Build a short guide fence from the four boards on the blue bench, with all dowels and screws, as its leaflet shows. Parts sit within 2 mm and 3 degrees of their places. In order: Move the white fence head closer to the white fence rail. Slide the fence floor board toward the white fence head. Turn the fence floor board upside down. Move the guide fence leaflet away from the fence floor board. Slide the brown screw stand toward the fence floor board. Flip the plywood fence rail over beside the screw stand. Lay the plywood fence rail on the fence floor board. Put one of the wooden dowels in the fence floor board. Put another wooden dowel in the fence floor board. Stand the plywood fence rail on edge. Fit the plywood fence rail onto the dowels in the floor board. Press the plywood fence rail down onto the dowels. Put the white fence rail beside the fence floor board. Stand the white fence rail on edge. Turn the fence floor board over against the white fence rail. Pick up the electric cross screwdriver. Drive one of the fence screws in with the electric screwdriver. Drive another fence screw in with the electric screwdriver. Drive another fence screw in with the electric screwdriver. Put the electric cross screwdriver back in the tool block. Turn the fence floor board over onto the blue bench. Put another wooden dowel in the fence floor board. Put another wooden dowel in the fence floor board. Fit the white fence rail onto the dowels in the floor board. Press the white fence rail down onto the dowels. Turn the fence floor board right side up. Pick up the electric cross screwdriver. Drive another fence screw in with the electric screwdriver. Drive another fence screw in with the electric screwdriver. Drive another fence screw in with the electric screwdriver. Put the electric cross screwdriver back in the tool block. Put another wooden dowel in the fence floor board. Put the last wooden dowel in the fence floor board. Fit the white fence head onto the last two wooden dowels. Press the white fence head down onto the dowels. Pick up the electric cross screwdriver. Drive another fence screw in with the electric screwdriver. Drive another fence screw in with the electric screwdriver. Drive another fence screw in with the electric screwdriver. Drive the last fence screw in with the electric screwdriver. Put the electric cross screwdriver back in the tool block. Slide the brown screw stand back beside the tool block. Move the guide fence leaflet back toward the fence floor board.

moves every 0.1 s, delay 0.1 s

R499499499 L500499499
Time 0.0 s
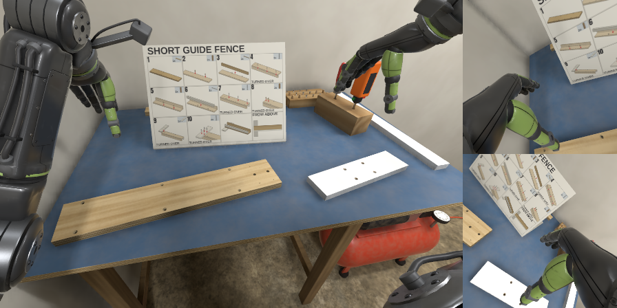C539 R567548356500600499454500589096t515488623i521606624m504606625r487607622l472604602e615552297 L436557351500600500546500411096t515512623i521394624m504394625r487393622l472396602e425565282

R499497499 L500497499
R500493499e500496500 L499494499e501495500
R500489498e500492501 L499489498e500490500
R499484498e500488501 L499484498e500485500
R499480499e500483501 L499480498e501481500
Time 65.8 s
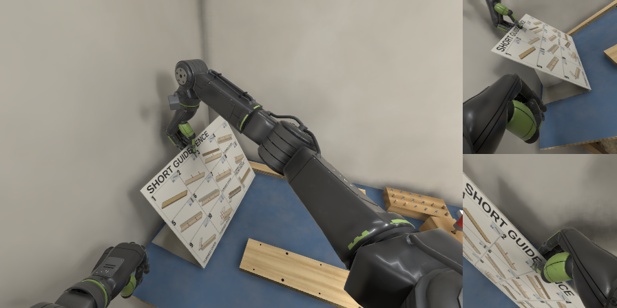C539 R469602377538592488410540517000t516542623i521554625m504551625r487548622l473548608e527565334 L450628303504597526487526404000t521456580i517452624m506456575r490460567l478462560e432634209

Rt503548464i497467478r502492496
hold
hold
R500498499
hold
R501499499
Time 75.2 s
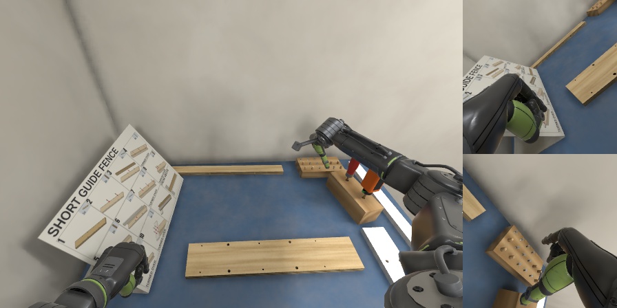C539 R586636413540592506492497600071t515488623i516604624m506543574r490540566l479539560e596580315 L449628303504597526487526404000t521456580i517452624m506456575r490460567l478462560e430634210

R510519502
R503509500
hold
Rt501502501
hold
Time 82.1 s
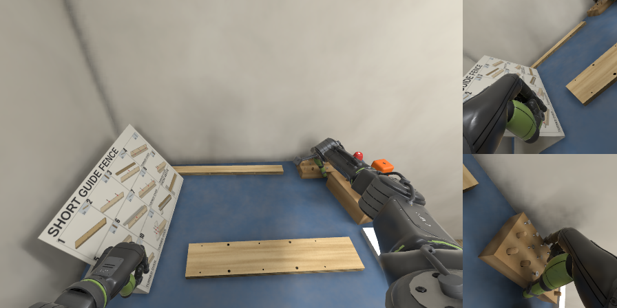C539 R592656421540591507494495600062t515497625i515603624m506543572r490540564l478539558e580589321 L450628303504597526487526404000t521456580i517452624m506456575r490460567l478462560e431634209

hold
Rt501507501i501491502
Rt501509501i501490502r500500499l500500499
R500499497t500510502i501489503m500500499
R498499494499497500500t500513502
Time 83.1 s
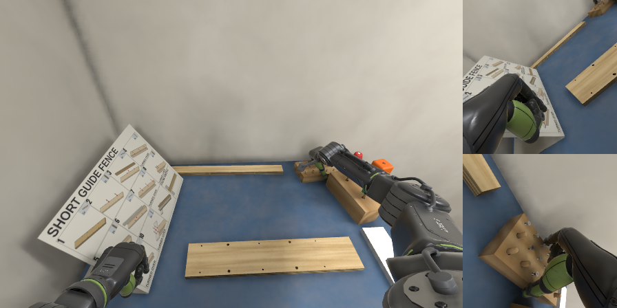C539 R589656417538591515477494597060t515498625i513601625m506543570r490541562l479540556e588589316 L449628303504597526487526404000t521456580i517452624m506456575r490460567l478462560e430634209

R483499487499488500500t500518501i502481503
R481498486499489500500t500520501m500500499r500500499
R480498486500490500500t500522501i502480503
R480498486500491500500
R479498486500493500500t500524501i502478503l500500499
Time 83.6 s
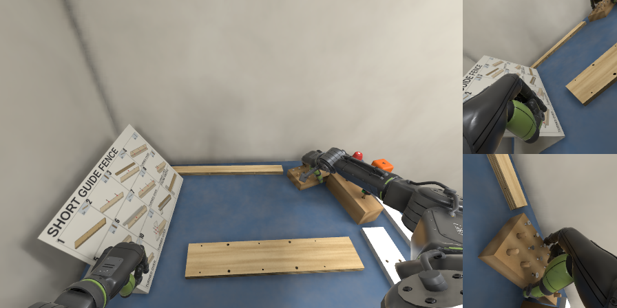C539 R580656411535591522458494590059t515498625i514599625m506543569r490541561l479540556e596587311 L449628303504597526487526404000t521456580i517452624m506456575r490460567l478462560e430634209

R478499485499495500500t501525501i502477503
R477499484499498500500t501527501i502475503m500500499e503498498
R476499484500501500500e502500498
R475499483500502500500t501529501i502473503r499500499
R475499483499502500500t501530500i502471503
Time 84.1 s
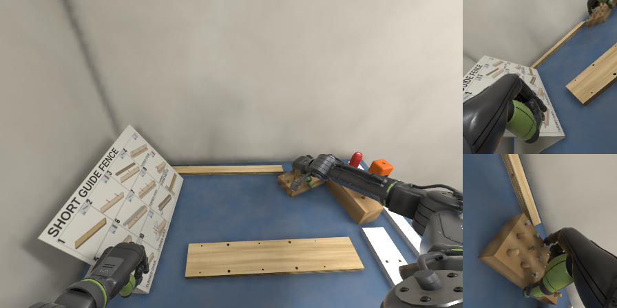C539 R569656403534591524454494588058t514498625i514600625m506543568r490541561l478540555e599586309 L449628304503597526487526404000t521456580i517452624m506456575r490460567l478462560e430633209

R476499483500502500500t502531500i502470503
R477499482500502500500t502532500i502468503
R478499480499503499500t502534500i502467503m500501499l501500499
R479499478499505499500t503535499i503466502
R483500475499507500500t503536499i503464502r500501499
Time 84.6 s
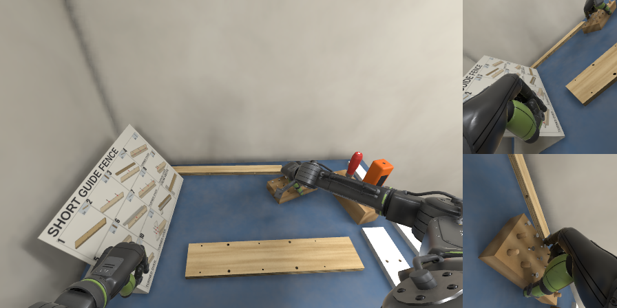C539 R557656394535591522458494591059t514498625i513600625m506544568r490541560l479540554e599589307 L449628304503597526487526404000t521456580i517452624m506456575r490460567l478462560e430634210

R487500474500508500500t502538499i503463502
R489500473500508500500
R490500472499509500500t503540498i503461501m500500499
R491500471499509499500t504542498i503460501r500500499
R491500471499509499500t504543497i503459501
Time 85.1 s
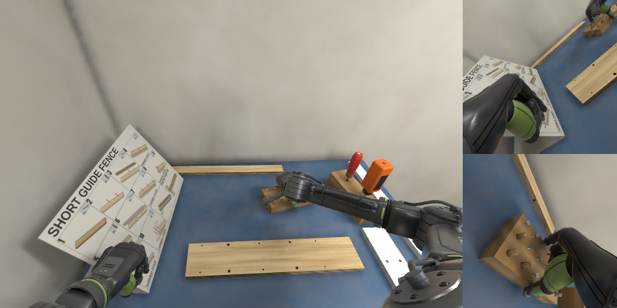C539 R551656380537591517473494596059t514499625i515599626m506544567r490542560l479540554e599592304 L450628304504597526487526404000t521456580i517452624m506456575r490460567l478462560e430634210

R491500472499509500500i502457500
R491501472499509500500t503545496i502456500l500501499
R491501472499509499500t503546496i502455500
R491501472499508499500t504547495i503454499m500500499
R492501477499507500500t505548495i504452499
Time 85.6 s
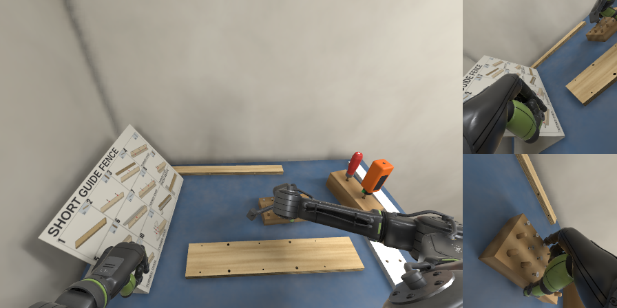C539 R546656366540591510488494599058t513499625i514600625m506544566r490542559l478541553e598597302 L450628304504597526487526404000t521456580i517452624m506456575r490460567l478462560e431634210

R494501483499505500500
R497501490t506549494i504449498r500501499
R499501495499501499500t505550493i503447497
hold
Rt505552492i503445496m500500499l500500499
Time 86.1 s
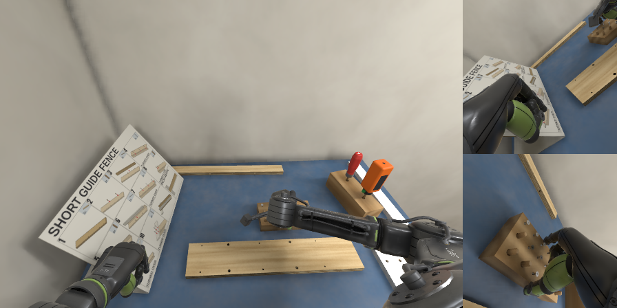C539 R544656360540591507494494600057t514501626i515601625m506544565r490542558l478541553e596600302 L450628304504597526487526404000t521456580i517452624m506456575r490460567l478462560e431634210

R500499499500500500500t506552492i504443496r500500499
Rt506553491i504442496
Rt507554490i505440495
hold
Rt506548493i504447498
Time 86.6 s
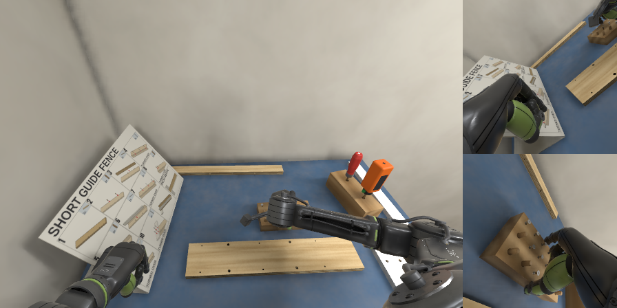C539 R544656360540591507494495600056t514502626i514602624m506544564r490542557l478541552e596600302 L450628304504597526487526404000t521456580i517452624m506456575r490460567l478462560e431634210

Rt502520501i500477504
Rt499499500i499500500
Rt499497500i499502499
Rt500497500i500504499
Rt501493499i501504499m500499504r500498502l500500502
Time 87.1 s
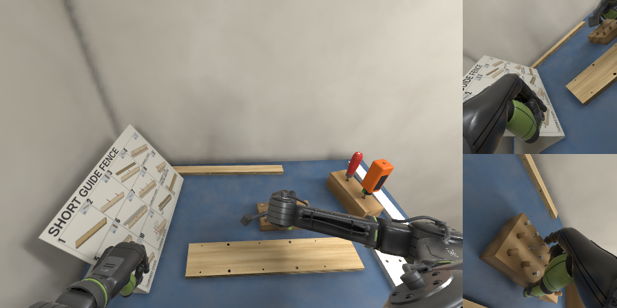C539 R544656360540591507494495600062t513498625i514604624m506544564r490542557l478541552e596600302 L450628304504597526487526404000t521456580i517452624m506456575r490460567l478462560e431634210

Rt502491497m500500506r500499504l500500503
Rt502490497i501500500m500500506l500499503
R499498499t501495499m500500506r500500503l501497504
R499494499t500499500r500500502l501498504
R500490499i500499500r500500502l501499504
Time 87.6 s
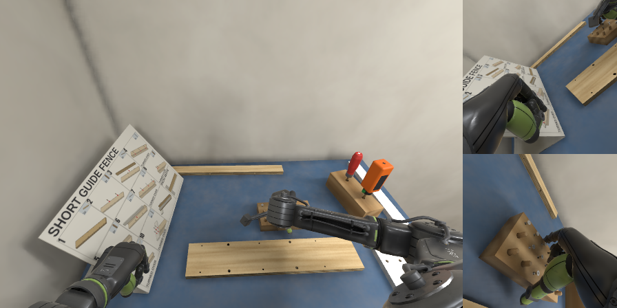C539 R544656360540591507494495600073t515487623i515606623m506544572r490541562l478539556e596600302 L450628304504597526487526404000t521456580i517452624m506456575r490460567l478462560e431634210

R500485499m500500501r500500502l501500502
R499480499r500500502l500500501
R494469504r500500502
R486460511
R477464519500500502500r500499501
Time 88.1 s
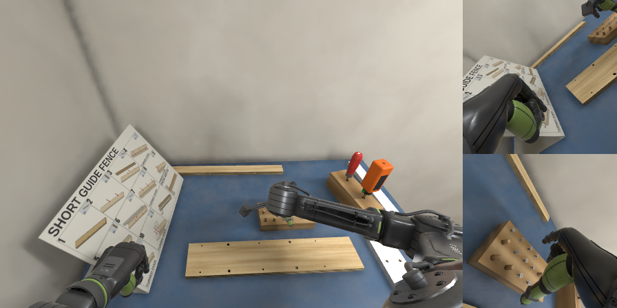C539 R543645362540591507494494600072t515488623i515605623m506544574r490541565l478539559e596597304 L450628304503597526487526404000t521456580i517452624m506456575r490460567l478462560e431634210

R471475526501500506500r500499501
R467487530502500509500
R465496532502500510500
R464500533502500511500e470507514
R464500533503499512500
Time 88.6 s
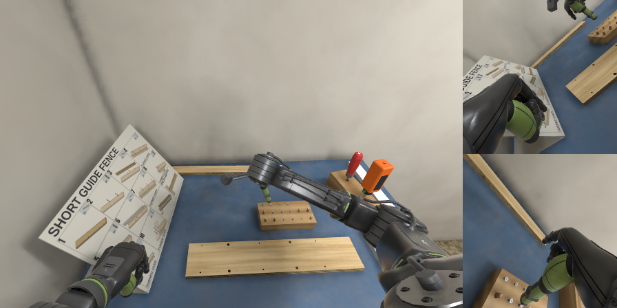C539 R525636377527596508495492600072t515488623i515605623m506544574r490540566l478539559e583601312 L450628304503597526487526404000t521456580i517452624m506456575r490460567l478462560e431634210

R464501533503499512500
R464502532503499511500
R464501533503500511500
R464502533503500512500
R466507534503500509500
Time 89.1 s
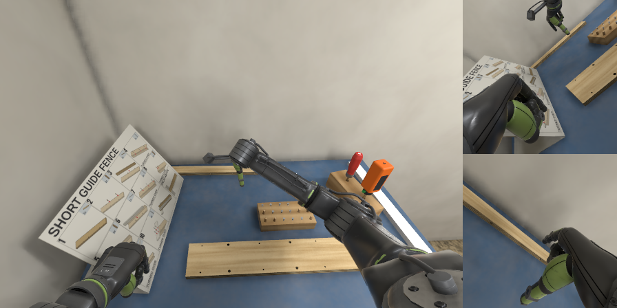C539 R505638396507599512497488599072t515488623i515605623m506544574r490540566l478539559e565604318 L450628304503597526487526404000t521456580i517452624m506456575r490460567l478462560e431634210

R468512534502500505500
R474513528
R481511520501500501500
R490507511
hold
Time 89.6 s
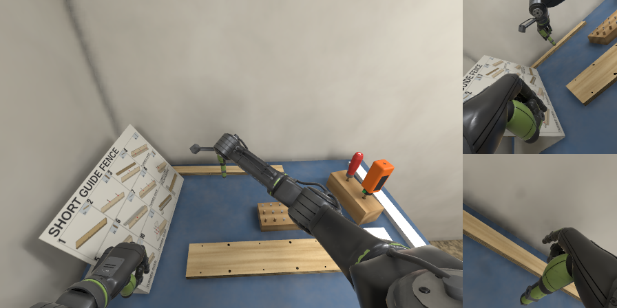C539 R491644410500599513498487599072t515488623i515605623m506544574r490540566l478539559e546601323 L450628303504597526487526404000t521456580i517452624m506456575r490460567l478462560e431634209

hold
hold
hold
hold
R500500499
R500500500
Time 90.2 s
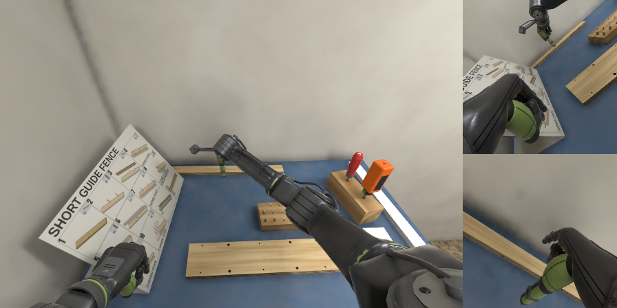C539 R491645411500599514498486599072t515488623i515605623m506544574r490540566l478539559e544600323 L450628303504597526487526404000t521456580i517452624m506456575r490460567l478462560e431634209

hold
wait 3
Rm500500502
R500499499i502501501m499501514r500500504l501500502
Ri504501501m498514535r499503529l502496514
Ri505500501m498544547r496531553l499512540
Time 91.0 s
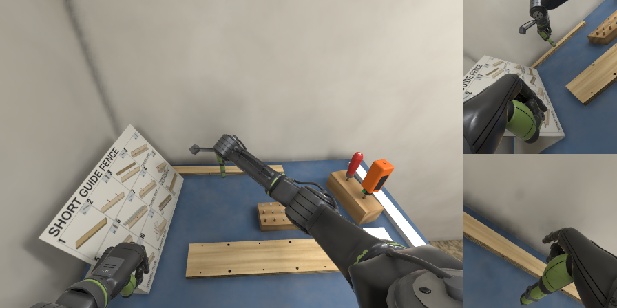C539 R491645411500599514498486599072t515488623i516606623m506543582r490540568l479538560e544600323 L450628303504597526487526404000t521456580i517452624m506456575r490460567l478462560e431634209

Ri504499501m499554536r496559550l493544547
Rm500549516r498558527l491566528
Ri501500500m500526502r501540504l492555504
Rm500512500r501518498l499526494
Rt500501500i500498500m500499500r500506499l501502499
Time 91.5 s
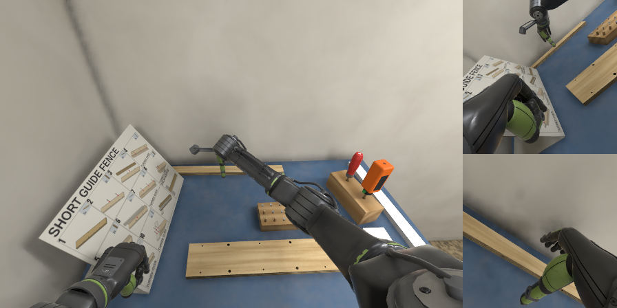C539 R491645411500599514498486599096t515488623i521606624m504604625r487601622l471599605e544600323 L450628303504597526487526404000t521456580i517452624m506456575r490460567l478462560e431634209

R500500500t500511501i500484501m500488500r500489500l502488505
R500503501501500500500t500515501m500488500r500488500l501495503
R499504502t500515501i500487500m500488500r500489500l500491503
R499505503t500512500m500489500r500489500l500494502
R499504504t500506500i500494500m500495500r500496500
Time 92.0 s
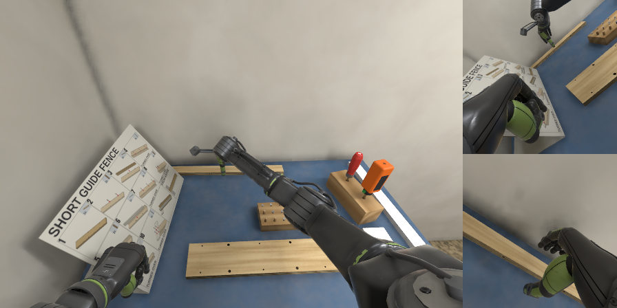C539 R490647412500599514498486599072t515503624i521589625m504591625r487593622l472591608e543600323 L450628303504597526487526404000t521456580i517452624m506456575r490460567l478462560e431634209

R500505503t500504500m500495500r500496500
R500505503t500507500i500495500m500499500r500497500l500499500
R499505503501500500500t501520498i500490500m500495499
R499504503t500508500i500496500m500498500
R500505502t500495500i500503500m500499500
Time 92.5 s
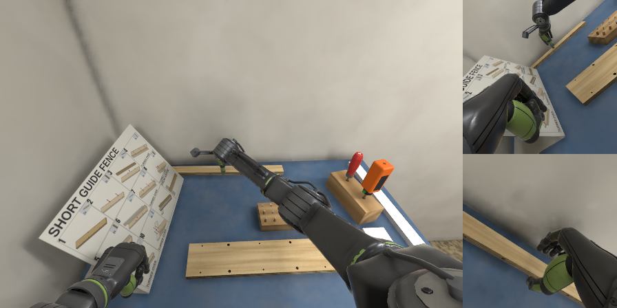C539 R490650415500599515497485599048t516519624i521579625m504584625r487585622l472586609e540599324 L450628303504597526487526404000t521456580i517452624m506456575r490460567l478462560e431634209

R500505502
R499505503
R499504503501500500500
R500504503
R500505502
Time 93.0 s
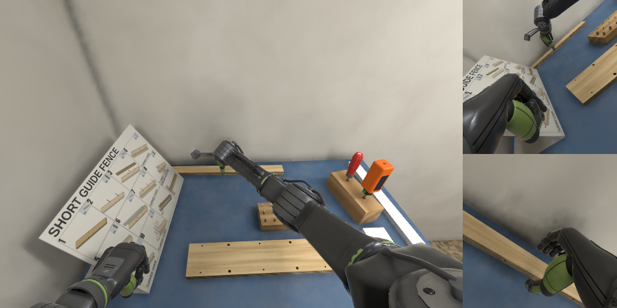C539 R490654417500599515497485599059t515510624i521584625m504584625r487585622l472587609e536598324 L450628303504597526487526404000t521456580i517452624m506456575r490460567l478462560e431634209

R500506501
R500506501
R500506500
R499507499
R500507499
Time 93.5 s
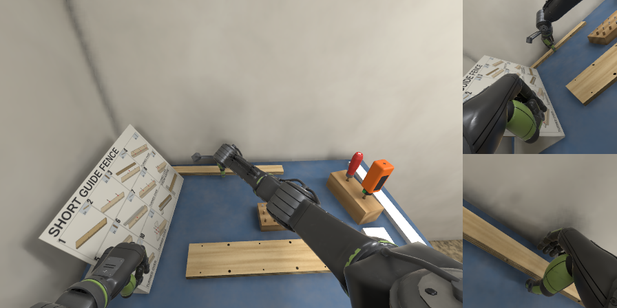C539 R490658418500599515497485599060t515510624i521584625m504584625r487585622l472587609e533597324 L450628303504597526487526404000t521456580i517452624m506456575r490460567l478462560e431634209

R501504500
R501502499
hold
hold
Rt500506500i500495500m500495500r500495500l500496500
hold
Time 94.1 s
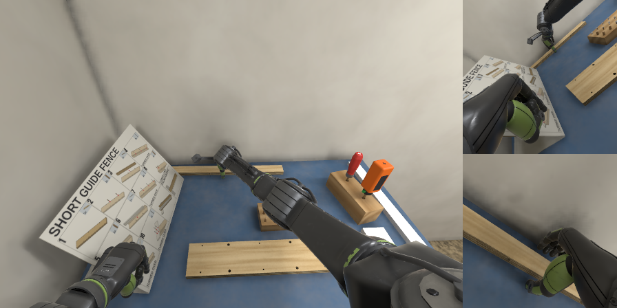C539 R489659419500599515497485599061t515509624i521584625m504584625r487585622l472586609e531596324 L450628304504597526487526404000t521456580i517452624m506456575r490460567l478462560e431634210

Ri500495500m500495500r500495500l500496500
Rt500505500i500495500m500495500r500495500l500496500
Rt500505500i500495500m500495500r500495500l500496500
Ri500495500m500495500r500494500l500496500
Rt500505500i500496500m500495500r500494500l500496500
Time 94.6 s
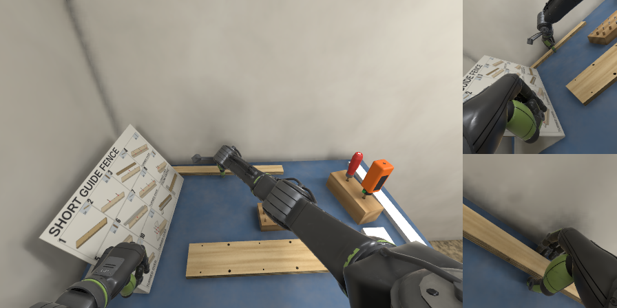C539 R489659419500599515497485599047t515514624i521576625m504575625r488576622l472579609e531596324 L450628304504597526487526404000t521456580i517452624m506456575r490460567l478462560e431634210

Rt500505500i500496500m500495500r500494500l500496500
Rt500505500i500496500m499500500r500494500l500496500
Rt500505500i500496500r500499500l500496500
Rt500505500i500496500l500495500
Rt501513498i500494499m500495499r500497499l500495500
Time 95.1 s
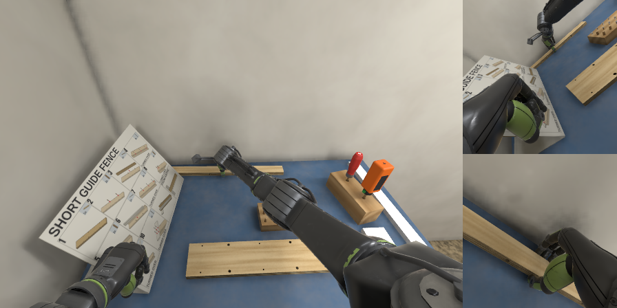C539 R489660419500599515497485599040t515518624i521571625m504573625r487571622l472573609e531596324 L450628303504597526487526404000t521456580i517452624m506456575r490460567l478462560e431634210

Rt503536489i500482495m501488497r500493498
Rt507553474i499471489m501483494r501491497
Rt508556469i499468487m501484494r501490497
Rt508557468i499466486m501481493l500497500
Rt508556468
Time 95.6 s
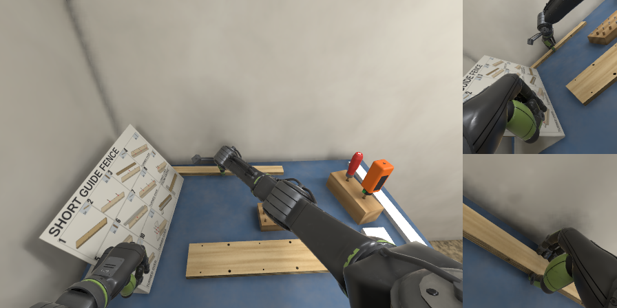C539 R490660419500599515497485599034t515522624i522570625m504571625r488570621l472569609e531596324 L450628303504597526487526404000t521456580i517452624m506456575r490460567l478462560e431634210

Rr500491498
hold
hold
R500497498
R502491499
R508481499
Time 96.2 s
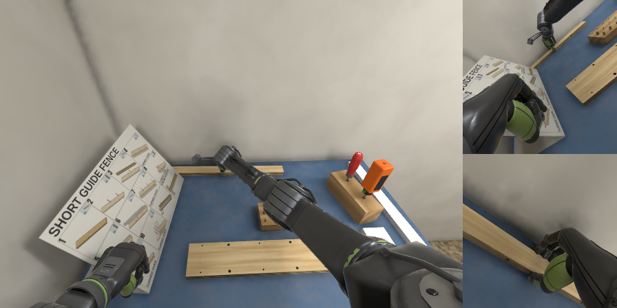C539 R490659418500599515497485599033t516522624i524570625m505570625r487569621l472566609e531596324 L450628303504597526487526404000t521456580i517452624m506456575r490460567l478462560e431634209

R517472499e531503503
R529466499e539501503
R539466498e543500501
R545469498t507556467i496465485m499480492r501493498e545498499
R548476494500499500500
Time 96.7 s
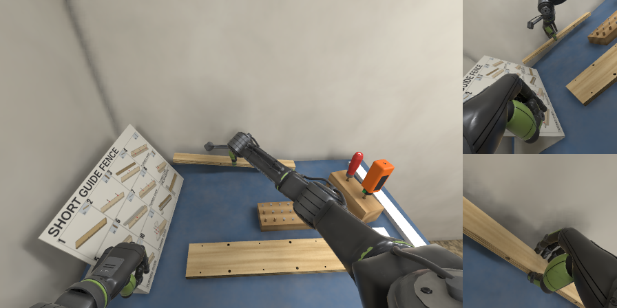C539 R504645419500599516498484599033t516522624i524570625m505571625r487568621l472566609e548598325 L450628303504597526487526404000t521456580i517452624m506456575r490460567l478462560e431634209

R545481485500497500500
R538484473500495500500
R526489459500492500500
R516493449499490500500t503555468i501464484r501496500
R511496445499489500500
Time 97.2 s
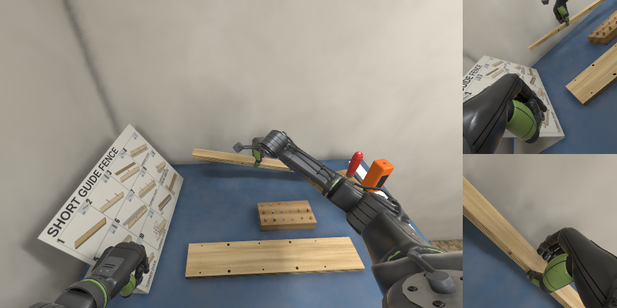C539 R523637405498599516489484598033t520523624i519571626m502569625r488565620l472566609e576599318 L450628303504597526487526404000t521456580i517452624m506456575r490460567l478462560e431634209

R509497448499488500500
R506499455499486500500t502555468r500495499e539481480
R504499462499483500500
R503499466499481500500t502555468i500463484m502484494r500494498
R503499468500481500500t504554468r500499500
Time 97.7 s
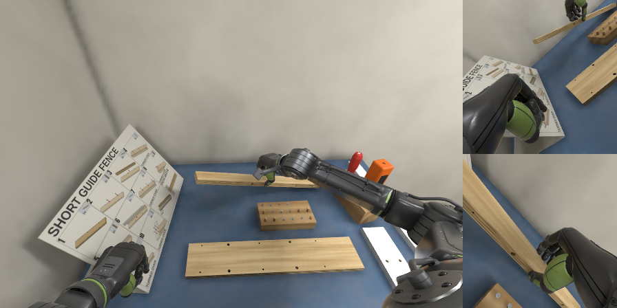C539 R528637381495599515463484592032t516523624i520571626m503569625r488560620l472566609e598592306 L450628304504597526487526404000t521456580i517452624m506456575r490460567l478462560e431634210

R503500468500481500500
R503500467499481501500t507553469m502481492r499505502
R503499468499481501500
R503499468500481500500
R503501468500481500500t509531479i500479490m500485495r501493498l501494500
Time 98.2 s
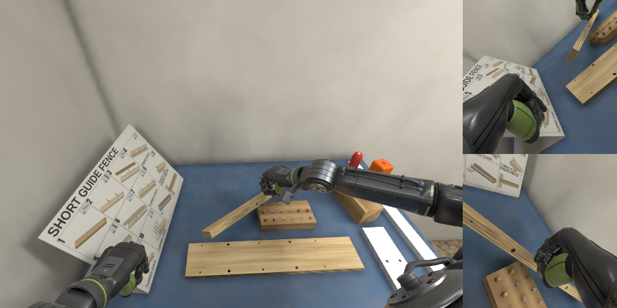C539 R529637365489599512434484573000t512552613i520552620m505559621r488562621l472566609e610575300 L449628304504597526487526404000t521456580i517452624m506456575r490460567l478462560e430634210

R502502469499481500500t509526483l501492500
R501501474499483500500t503484511i501509505m499501503r500496500l500494500
R500500486500490500500t503486510i501507504m500499502r499499502l500494500
R500500495500496500500t503489509i500505504m500499502r499499502l500494500
Rt502496504i500499501m500497501r500497501
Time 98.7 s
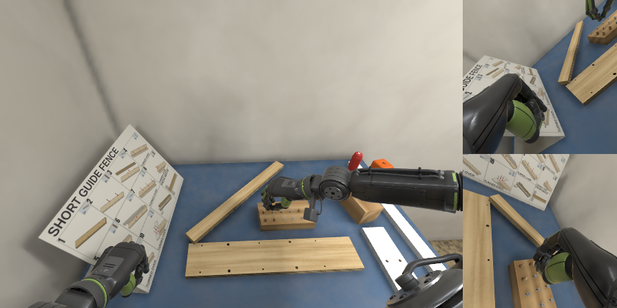C539 R530638353487599509417484553001t514542623i521558624m504558625r488557621l472558610e614562299 L449628304503597526487526404000t521456580i517452624m506456575r490460567l478462560e430634210

Rt500503501i500497501m500496501r500495500
Rt500503500i500495500m500495500
Ri500495500m500495500
Rt501513495i499492497m500496498
R499499500t503521490i499489495m500496497
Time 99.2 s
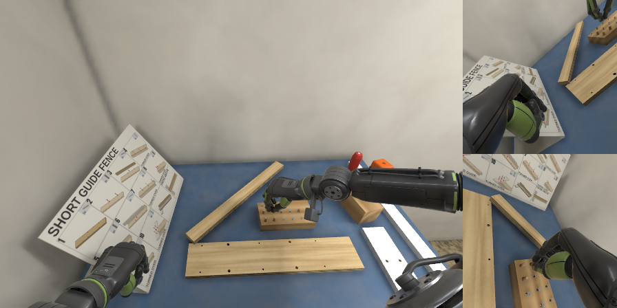C539 R530638353487599508416484552000t515542625i521554626m504552626r488551622l473553609e614562298 L450628304504597526487526404000t521456580i517452624m506456575r490460567l478462560e430634210

R496500504500501499500t502506497i500501499m500506500r499510501l498509502
R492500509499502498500t501479502i500520501m500523502r499521502l498518502
R488501513498503498500t500462501i501525500m499527501r500531500l499529500
R487502516498504497500t500464501i500528500m500522500
R486503517498505497500m500515499r501515498l501515498
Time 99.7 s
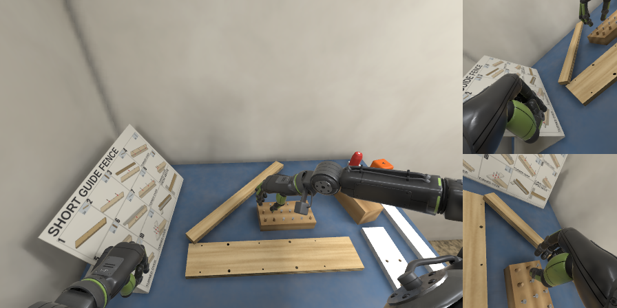C539 R527639357489599506418488556037t515522625i521573626m503574626r487576623l470576611e612570300 L449628304503597526487526404000t521456580i517452624m506456575r490460567l478462560e430634210

R486503518498505497500l502508498
R486502518498504497500r500503500
R487502517499504497500
R487502517499505497500r500501500l500501500
R486503517498505497500
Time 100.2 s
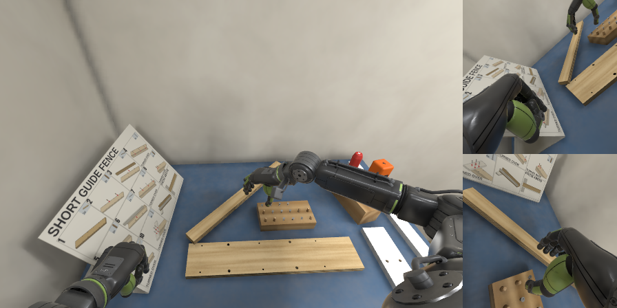C539 R520641367495600503422495563062t515508624i521585626m504585625r487586622l473588609e602585305 L450628304503597526487526404000t521456580i517452624m506456575r490460567l478462560e431634210

R486503517498504497500
R487504516499504497500
R487506516
R488509515500501499500
R489511514
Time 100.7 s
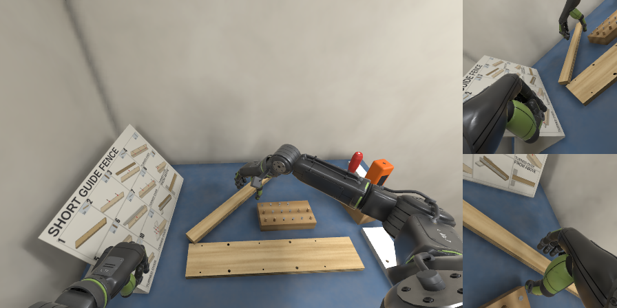C539 R513645377500600500426500568062t515508624i521585626m504585625r487586622l472588609e590594312 L450628304503597526487526404000t521456580i517452624m506456575r490460567l478462560e431634210

R490512512
R492509509
R494506506
hold
R499500500
